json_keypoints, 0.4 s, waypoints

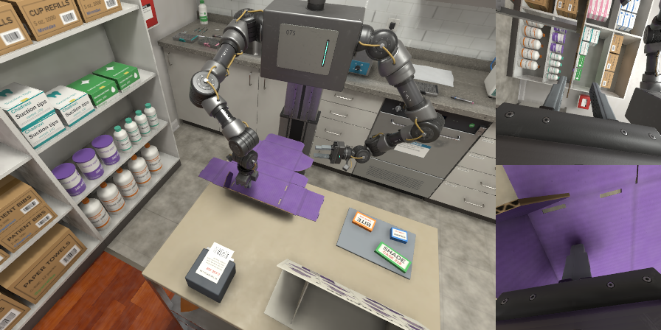R 477 -99 15, -17 1 -98, -98 9 17, 0. L 159 142 13, 24 -97 -3, -1 -3 100, 40. Base. Camera 1163 141 895, -65 -23 -72, -34 94 1
{"right": {"points": [497.5, -100.6, 133.2, 486.7, -100.0, 13.3, 467.1, -98.2, 16.7]}, "left": {"points": [130.0, 258.5, 16.1, 158.3, 141.2, 43.0, 158.7, 142.9, -17.0]}, "base": [0.0, 0.0, 0.000]}

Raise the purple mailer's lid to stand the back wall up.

{"right": {"points": [499.2, -100.5, 123.7, 488.4, -99.3, 3.7, 468.8, -97.5, 7.2]}, "left": {"points": [142.6, 199.7, 0.2, 173.1, 83.6, 30.0, 173.6, 83.8, -30.0]}}
